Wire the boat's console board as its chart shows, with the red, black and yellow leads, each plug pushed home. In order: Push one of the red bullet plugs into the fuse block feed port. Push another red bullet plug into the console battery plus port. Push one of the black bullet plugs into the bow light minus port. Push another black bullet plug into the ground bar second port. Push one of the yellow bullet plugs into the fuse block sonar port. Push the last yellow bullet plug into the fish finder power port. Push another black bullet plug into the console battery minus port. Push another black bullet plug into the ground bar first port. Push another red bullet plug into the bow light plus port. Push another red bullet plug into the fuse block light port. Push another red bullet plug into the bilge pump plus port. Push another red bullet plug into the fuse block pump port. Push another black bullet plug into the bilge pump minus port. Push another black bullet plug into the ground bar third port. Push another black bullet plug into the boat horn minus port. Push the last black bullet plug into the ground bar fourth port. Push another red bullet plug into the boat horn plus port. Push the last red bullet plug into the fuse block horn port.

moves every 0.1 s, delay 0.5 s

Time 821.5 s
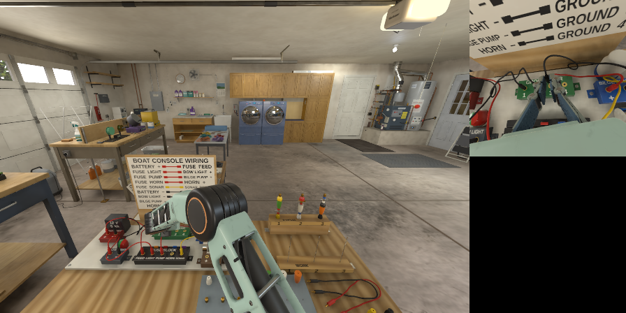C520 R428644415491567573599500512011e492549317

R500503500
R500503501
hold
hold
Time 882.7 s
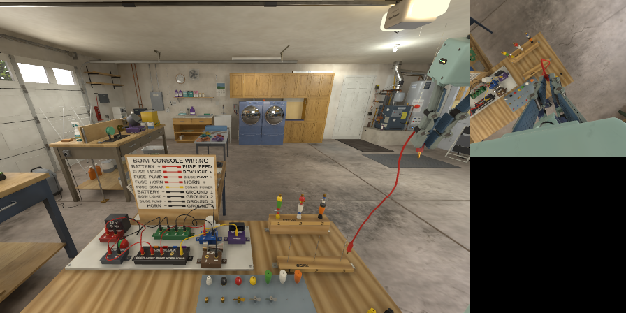C520 R606520340512594532593500464010e557512264

hold
hold
hold
hold
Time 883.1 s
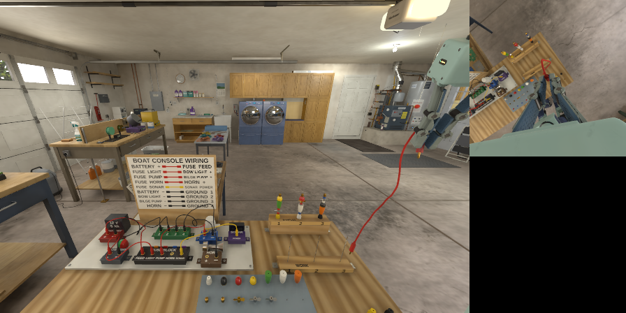C520 R606520340512594532593500464010e557512264

hold
hold
hold
hold
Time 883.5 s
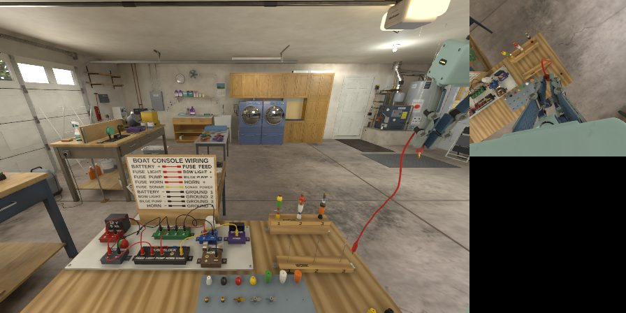C520 R606520340512594532593500464010e557512264

hold
hold
hold
hold
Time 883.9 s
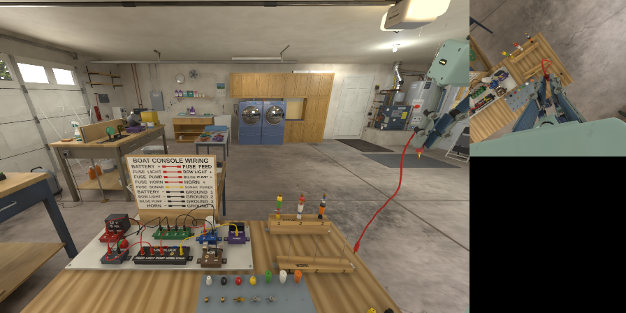C520 R606520340512594532593500464010e557512264

hold
hold
hold
hold
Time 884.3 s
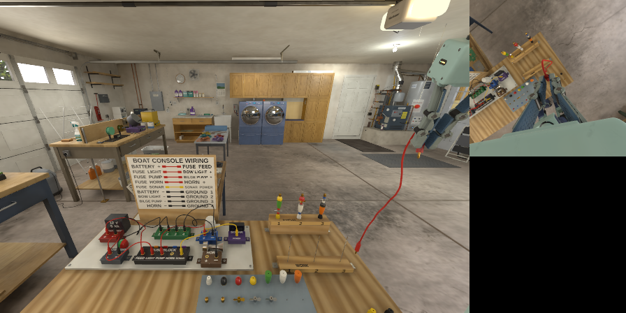C520 R606520340512594532593500464010e557512264

hold
hold
hold
hold
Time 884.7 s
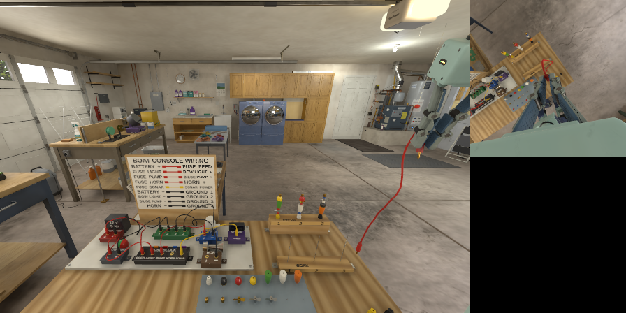C520 R606520340512594532593500464010e557512264

hold
hold
hold
R498500501
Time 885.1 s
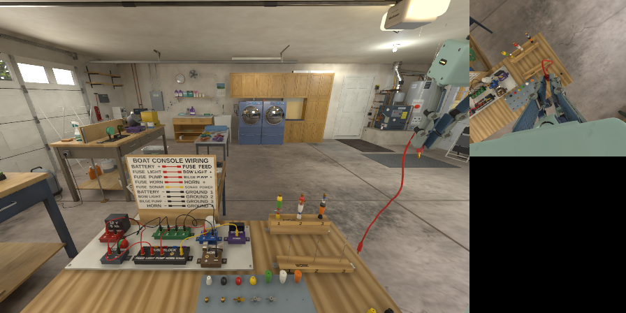C520 R606520340512594532593500464010e557512264

R495500502
R492500504500499500500
R489500505500498500500
R485500506500498500500
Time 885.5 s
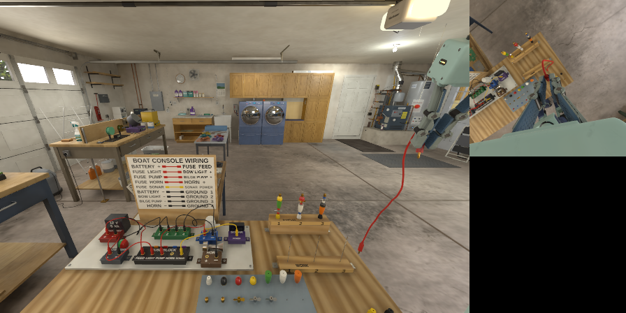C520 R606520340512594532593500464010e557512264

R481500507500498500500
R477500509500498500500
R474500510500497500500
R470500510500497500500
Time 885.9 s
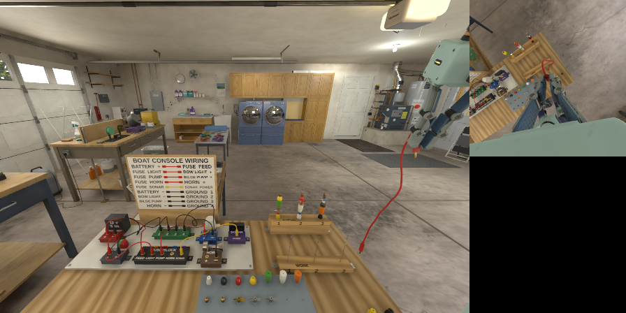C520 R604520340512594532594500465010e556512264

R466499511500497501500
R461499512500496501500
R458500513500495500500
R454500512501495500500
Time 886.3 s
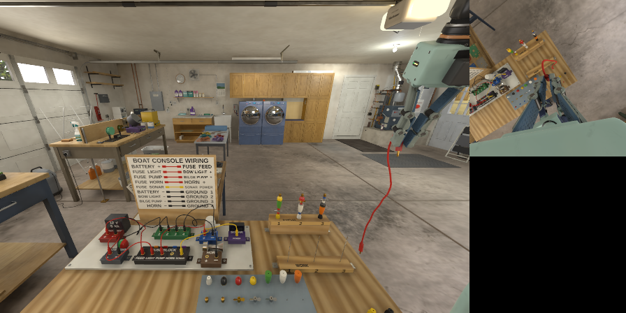C520 R596520344511594533595500468010e552511264

R451500512501495500500
R450499512500495500500
R448500511500494501500
R448500509500494501500
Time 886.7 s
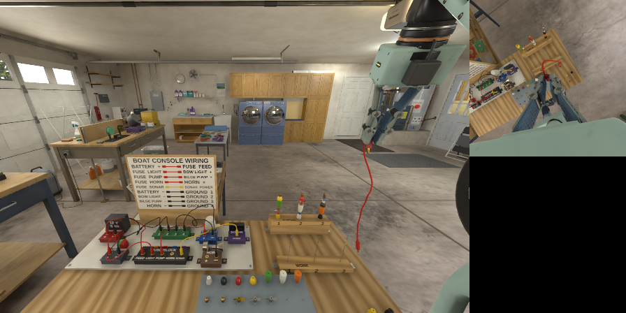C520 R581520349509594533596500473010e546510264

R448501507500494500500
R448503506500494500500
R448505504500494501500
R448506501501494501500
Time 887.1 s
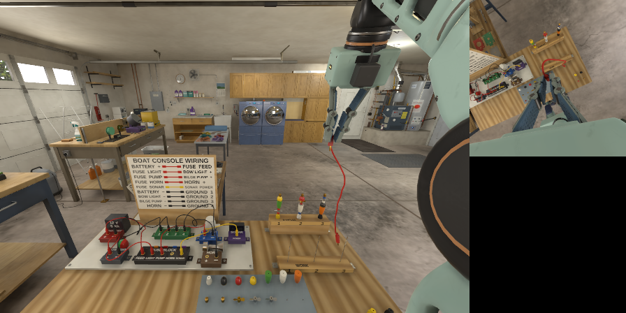C520 R559520354507594534598499480010e539509264

R449507500501494501500
R448507498500494501500
R450507496500495501500e506501510
R451507494500495500500e505501512
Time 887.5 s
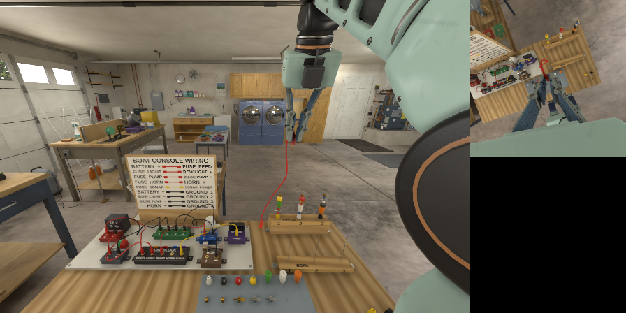C520 R536521358505594534599499489010e537509265

R451506492500494500500
R448507490500494501500
R450507489500494501500
R451507487500494501500
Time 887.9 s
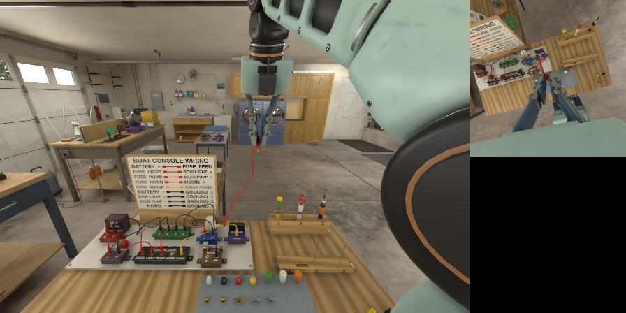C520 R513524358501594535600500498010e535509266

R451507485500494501500
R452508483500494501500
R453508482500494500500
R455508481501495500500
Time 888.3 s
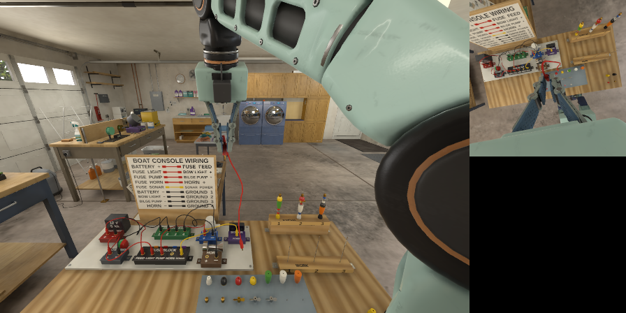C520 R491527354499594534600499505010e536510271

R455510480500495501500
R456512478500495501500e483506513
R458513479500495501500
R462514480500495501500
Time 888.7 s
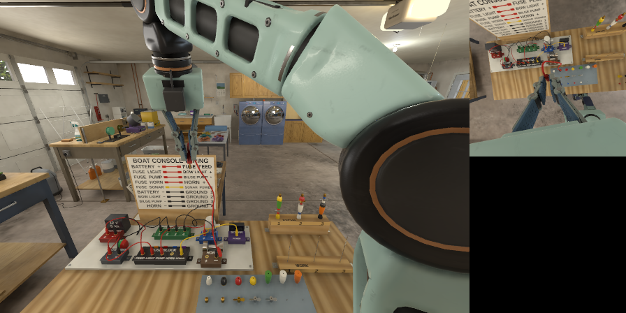C520 R469531348495594534599500514010e531512278

R465514480500495501500
R470513482500496500500
R473514484500497500500
R477513486500497501500
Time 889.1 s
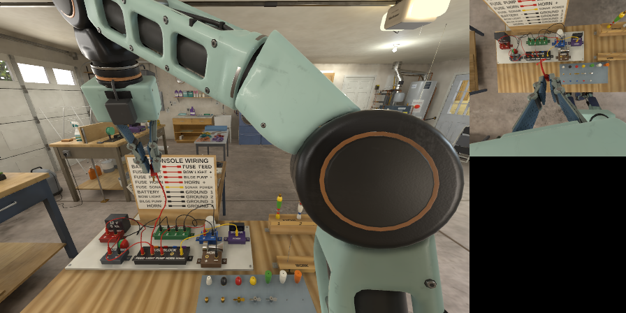C520 R450535339493594534598499521010e523514284

R480514487
R484514489500498500500
R486513491500498500500
R489511493
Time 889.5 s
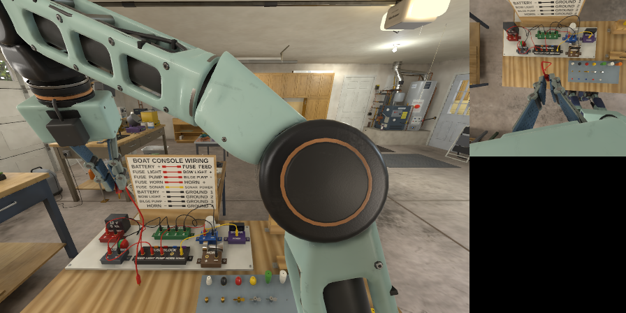C520 R434541331491594533596499528010e516516287

R493509495e498502505
R494507496499499501500e499502505
R496505497
R499502498500499500500
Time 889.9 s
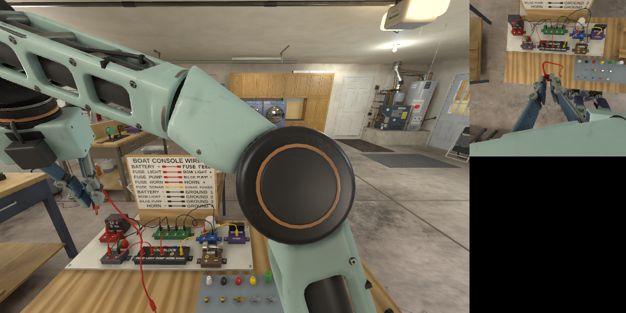C520 R425548325490594533595499531010e511518287

hold
hold
hold
hold
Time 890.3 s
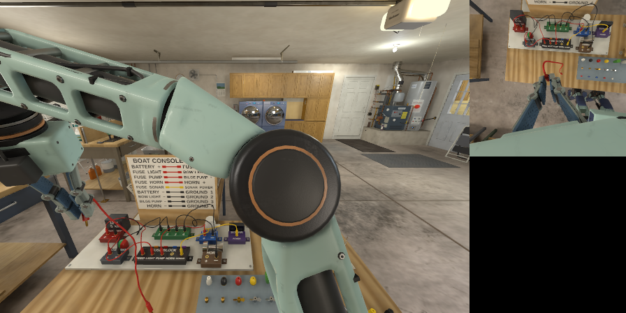C520 R421552322489594533595500532010e510519289

hold
hold
hold
hold
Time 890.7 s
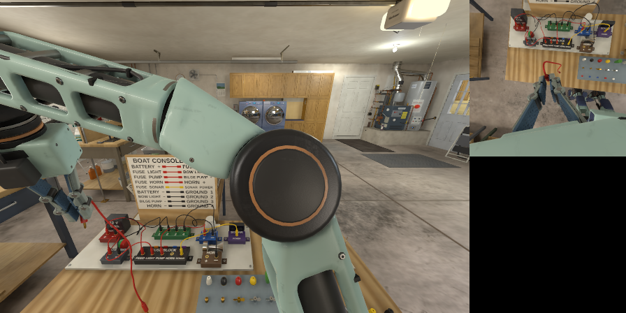C520 R421552322488594533594500533010e510519289

hold
hold
hold
hold
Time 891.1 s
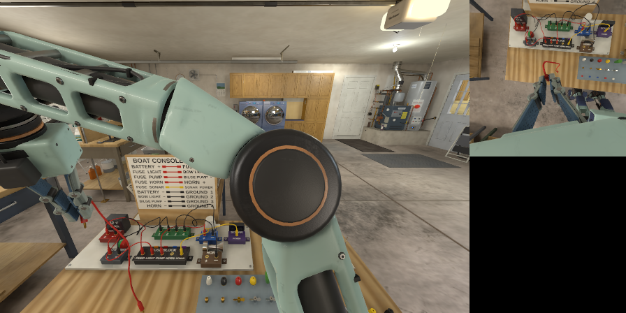C520 R421552322488594532594500533010e510519289

hold
hold
hold
hold
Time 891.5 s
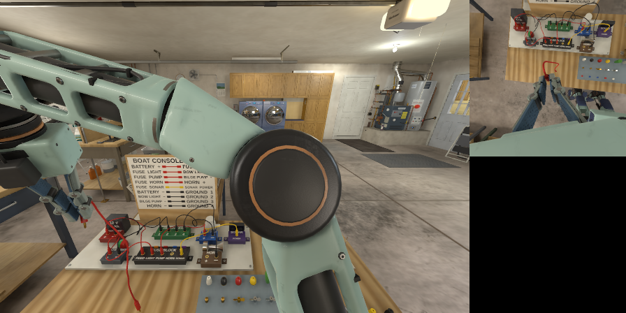C520 R421552322488594532594500533010e510519289

hold
hold
hold
hold
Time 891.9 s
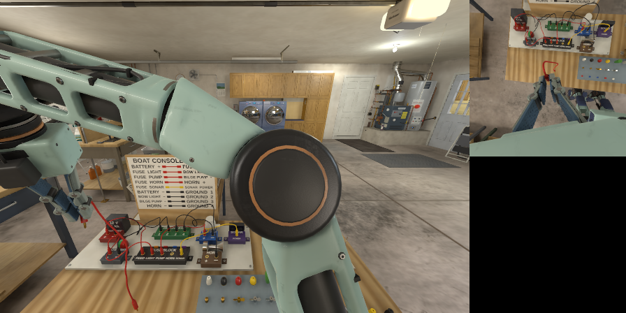C520 R421552322488594532594500533010e510519289

hold
hold
hold
hold
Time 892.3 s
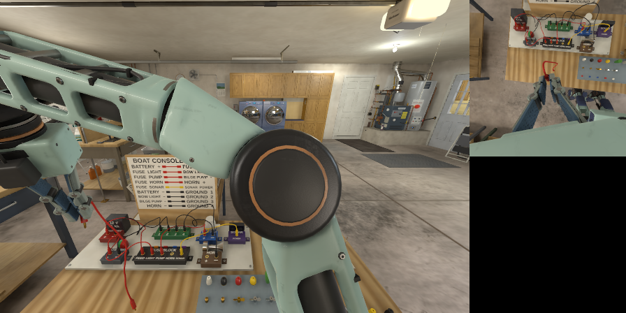C520 R421552322488594532594500533010e510519289

hold
hold
hold
hold
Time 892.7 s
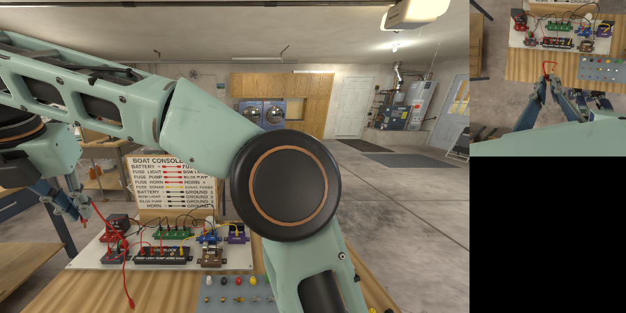C520 R421552322488594532594500533010e510519289

hold
hold
hold
hold
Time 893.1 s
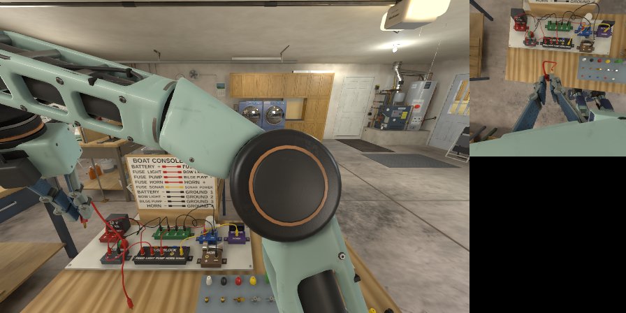C520 R421552322488594532594500533010e510519289

hold
hold
hold
hold
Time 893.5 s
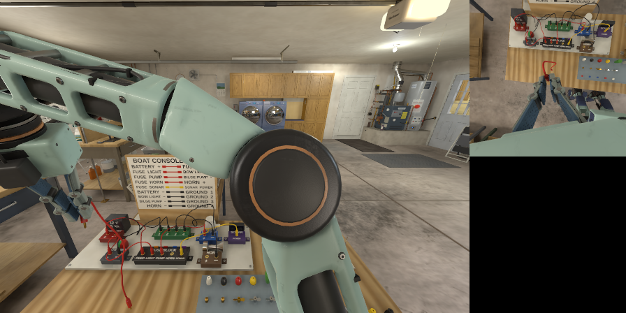C520 R421552322488594532594500533010e510519289

hold
hold
hold
hold
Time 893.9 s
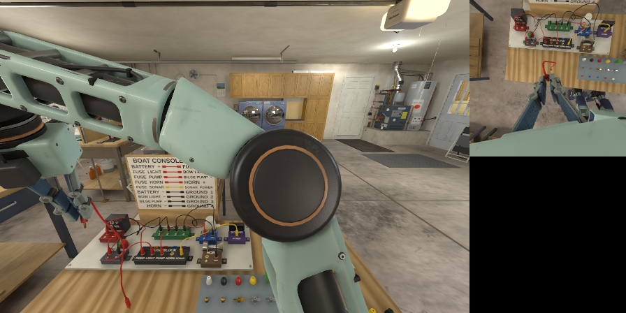C520 R421552322488594532594500533010e510519289

hold
hold
hold
hold
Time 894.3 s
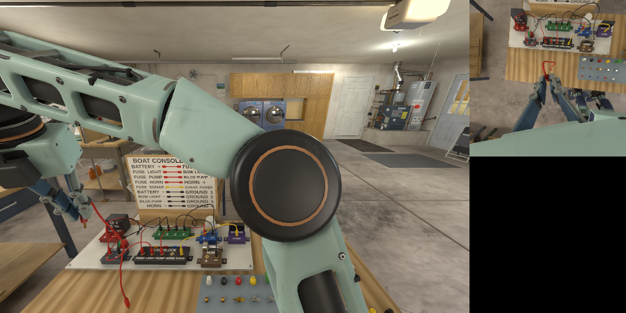C520 R421552322488594532594500533010e510519289

hold
hold
R500505500
R500512500
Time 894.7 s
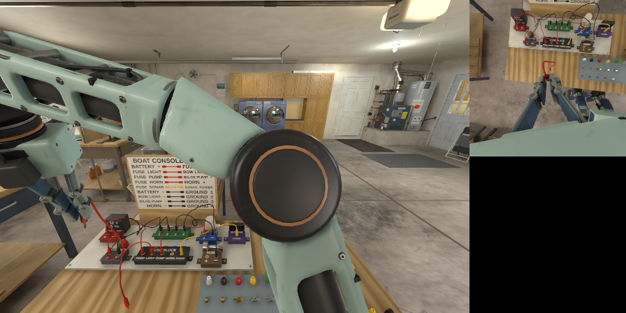C520 R421552322488594532594500533010e510519289

R501521501
R503528502
R507533504
R513536507e519496500
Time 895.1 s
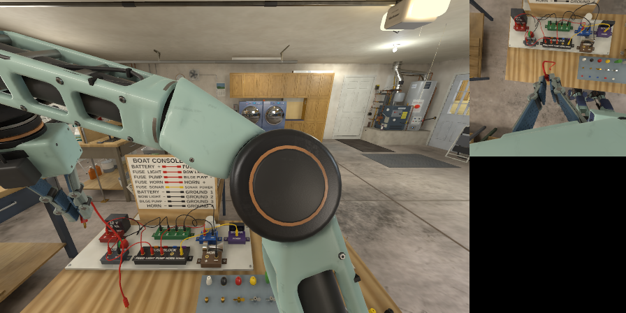C520 R421552322488594532594500533010e510519289

R520534511
R524529514
R527527514
R529528516
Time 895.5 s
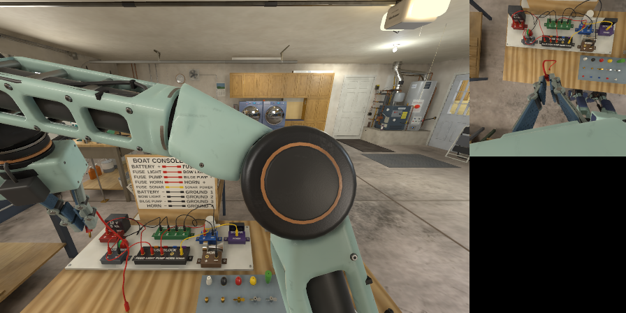C520 R421561322489594533594500533010e514517288

R527528518500502500500e516496494
R524529521501504500500
R519531527503505501500
R516533531505507501500
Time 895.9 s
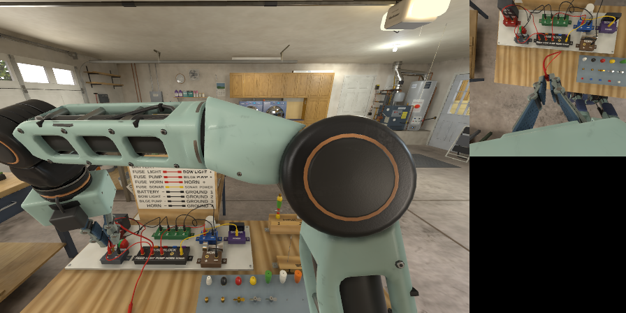C520 R429575327488594533594500533010e523515286

R513534535506510501500
R510534537507511502500
R512536538508512502500e492509521
R514536538508512501500
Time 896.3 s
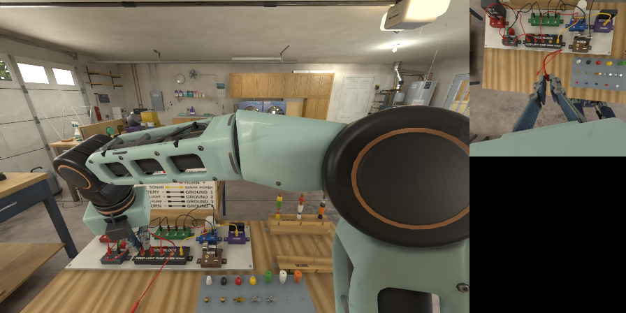C520 R440588335489593534595500530010e531513282

R516535537508511501500
R518534536508511500500
R520533535508511500500
R521533533507511500500
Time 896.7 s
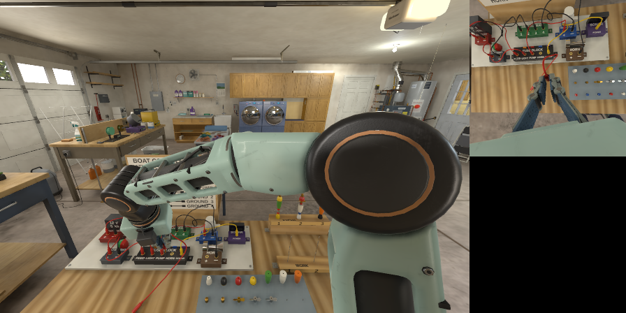C520 R447604350493590543599500517010e529515287

R521531527506509500500
R520528519504506500500e497512517
R520524509503504500500
R520522503
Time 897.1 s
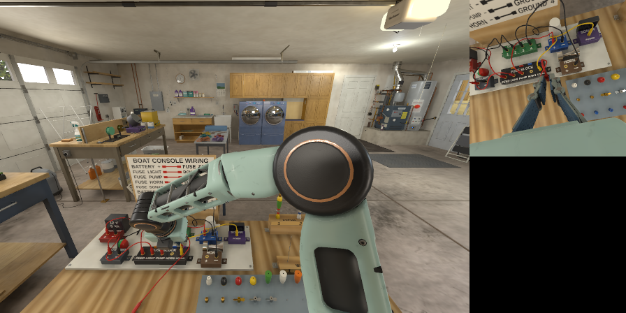C520 R454619367500585553600500500010e525520297

R514517499
R511515499
R506511499
R503506499
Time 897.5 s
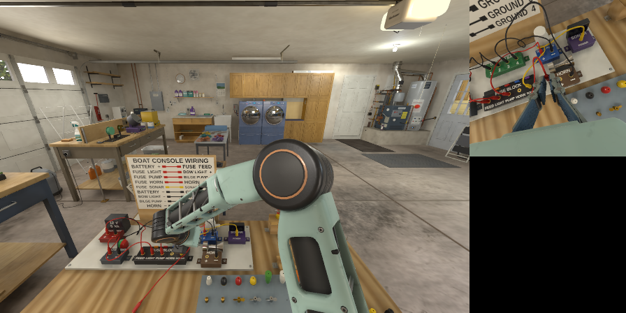C520 R463633378508580559599500487010e522525306

hold
R500501500
hold
hold
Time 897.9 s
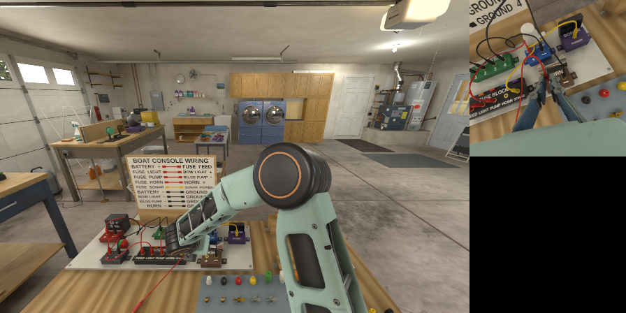C520 R470642379509579560599500485010e522527308

hold
hold
hold
R500501501
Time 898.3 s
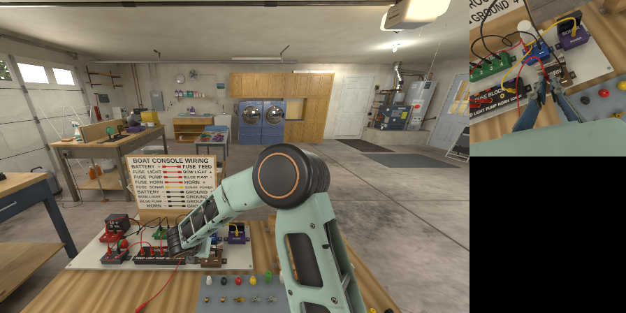C520 R471643378509579560599500485010e522527308

R500504501
R500506501
R500507500501500500500
R500506500
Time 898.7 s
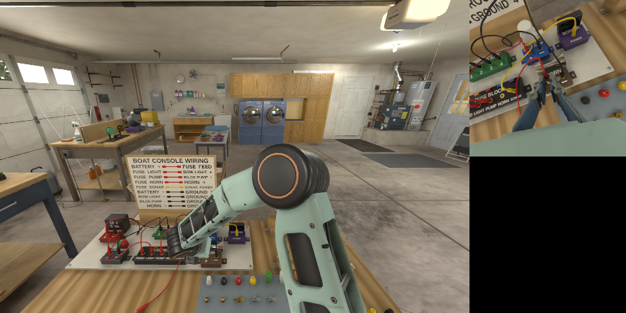C520 R471643378509579560599500485010e522527309

R500505500
R500504500
R500504500
R500503500
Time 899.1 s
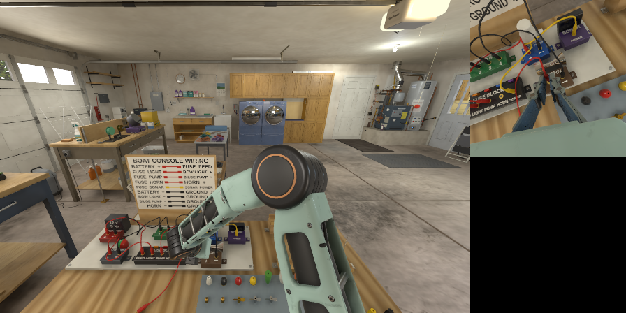C520 R471645379509579560599500485010e521528309

R500502500
R500502500
hold
hold
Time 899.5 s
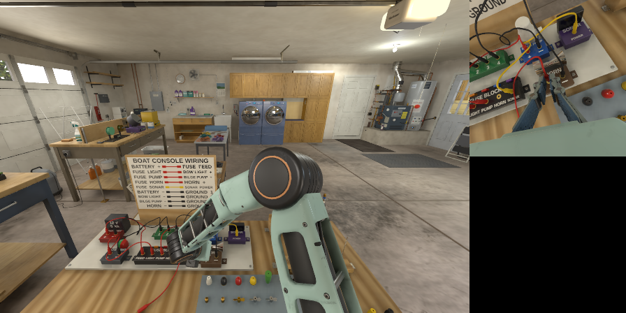C520 R471647379509579561599500485010e521529311

R500504500
R500506499
R500509499
R500512499
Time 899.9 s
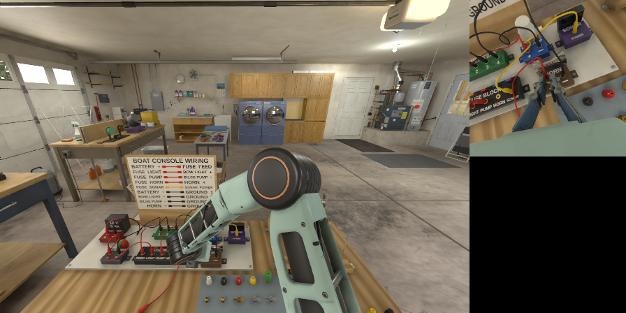C520 R471648379509579561599500485010e520530311

R500515499
R500517499
R501517499497500500500
hold
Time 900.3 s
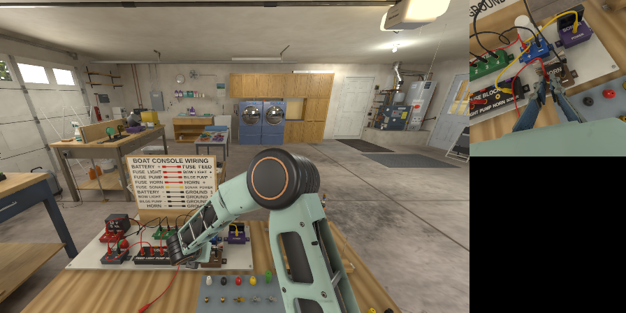C520 R471649379509578562599501485010e520530312

R501508500
R501504500
R501501501
R501498501
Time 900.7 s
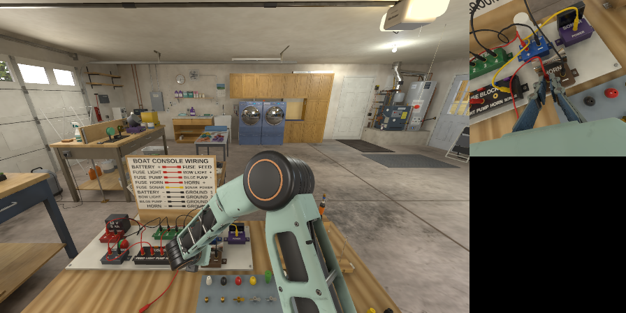C519 R470651379509577563599501485011e518532313

hold
hold
R501498501500500500515
hold
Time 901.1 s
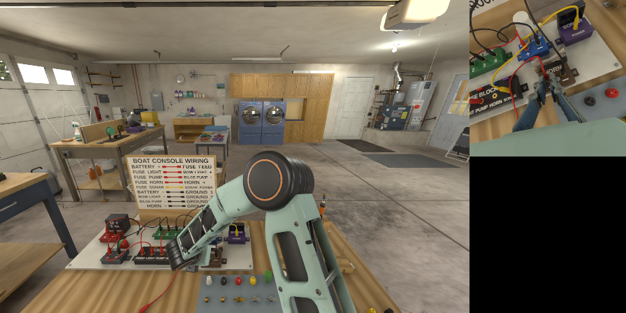C520 R470651379509578562599500485010e519531313

hold
hold
R499500499
R499496498
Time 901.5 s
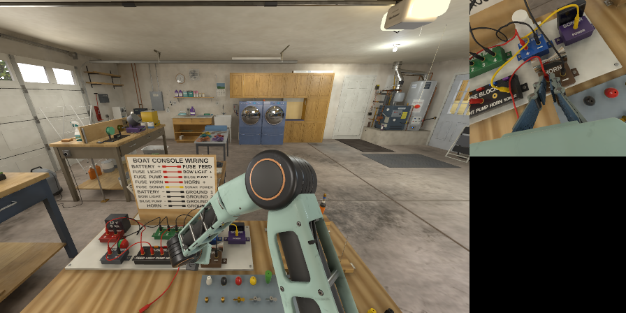C520 R471651379509579560599500485010e520531312

R499492496
R498485493e504493492
R494478490500500500504
R488477485500501500500
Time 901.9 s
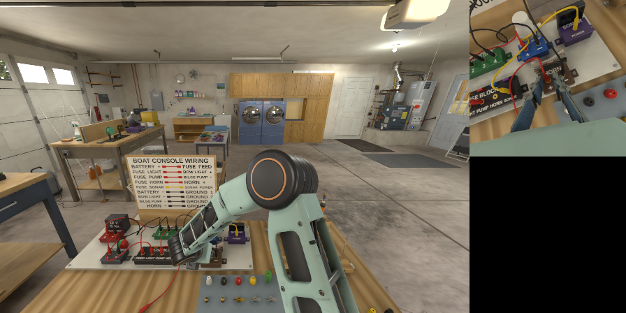C520 R471650379509579560599500485026e520531312

R482479482498501500500
R480485483495502500500
R482492485492504501500
R486498489488506502500
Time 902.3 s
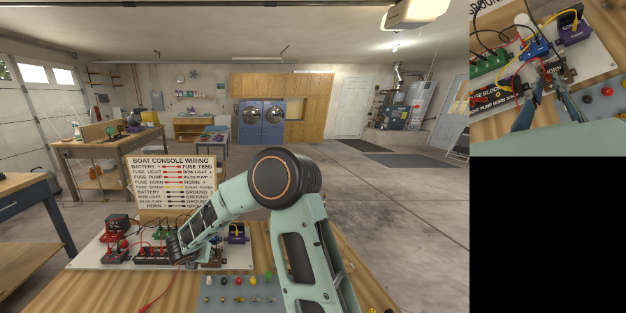C520 R470647377509579561599500485026e521529310

R490500492485507503500
R493501495484508504500
R493501495484508505500
R494501495484507505500e510515520
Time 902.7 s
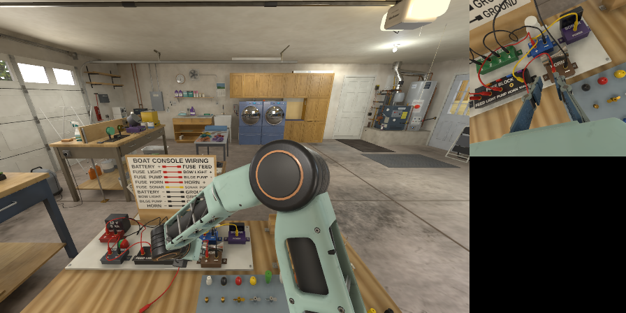C520 R463637370510581558599500483030e520525305

R494501496484507505500
R494501496485507506500
R493501495485507507500
R494501495485508507500
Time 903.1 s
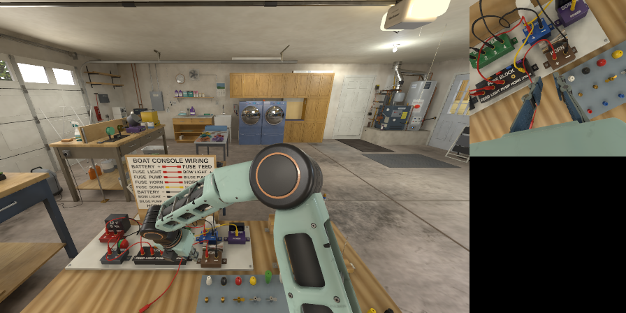C520 R458637366511592538596500473030e521528309

R494502496485508507500
R494502496485507507500
R494501495485507508500
R493501495486507508500
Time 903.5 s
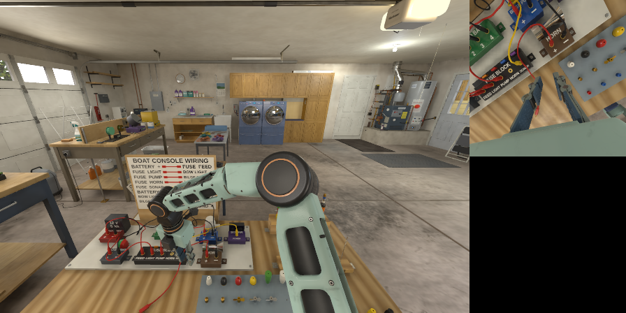C520 R456637364506599514593500463030e525535317

R493501496486508508500e514521515
R493501495486508509500
R494502496487507510500
R494501495487507510500
